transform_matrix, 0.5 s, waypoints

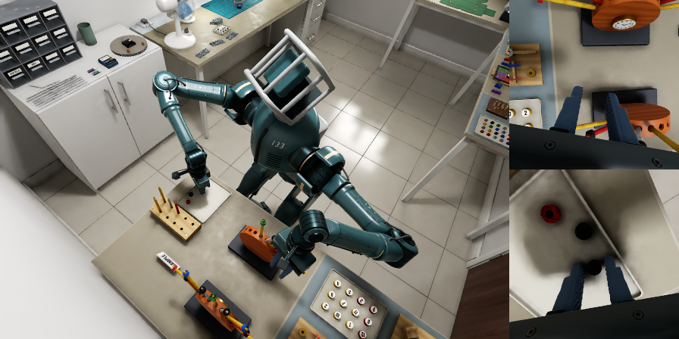R 354 -114 17, 0 0 -100, -10 -99 0, 27. L 373 369 242, 34 0 -94, -1 -100 0, 30. Base. Camera 610 473 1036, -40 -42 -81, -78 62 7
right matrix: 0.995 -0.103 0.005 0.354 -0.103 -0.995 -0.003 -0.114 0.005 0.003 -1.000 0.017; gripper: 0.027
left matrix: 0.940 -0.009 0.342 0.373 -0.008 -1.000 -0.003 0.369 0.342 0.000 -0.940 0.242; gripper: 0.030
base: 0.000 0.000 0.000

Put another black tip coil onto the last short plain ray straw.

right matrix: 0.995 -0.102 0.005 0.354 -0.102 -0.995 -0.003 -0.114 0.005 0.003 -1.000 0.017; gripper: 0.011
